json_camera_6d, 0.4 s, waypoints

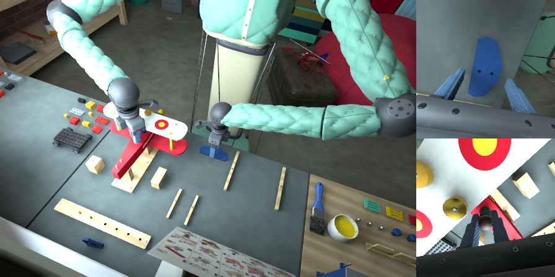R -267 -8 856, -8 62 78, 63 64 -43, 21. L 33 39 1013, -8 62 78, 34 -72 61, 76. Base. Camera 854, 9 -62 -78
{"right": {"position": [-0.267, -0.008, 0.856], "rotation": [0.768, -0.460, 0.445, 0.634, 0.639, -0.435], "gripper": 0.021}, "left": {"position": [0.033, 0.039, 1.013], "rotation": [-0.935, -0.319, 0.152, 0.344, -0.717, 0.607], "gripper": 0.076}, "base": [0.000, 0.000, 0.000]}

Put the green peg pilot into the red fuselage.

{"right": {"position": [-0.268, -0.007, 0.858], "rotation": [0.768, -0.459, 0.446, 0.634, 0.639, -0.435], "gripper": 0.001}, "left": {"position": [0.033, 0.039, 1.013], "rotation": [-0.932, -0.328, 0.157, 0.354, -0.717, 0.600], "gripper": 0.076}, "base": [0.000, 0.000, 0.001]}
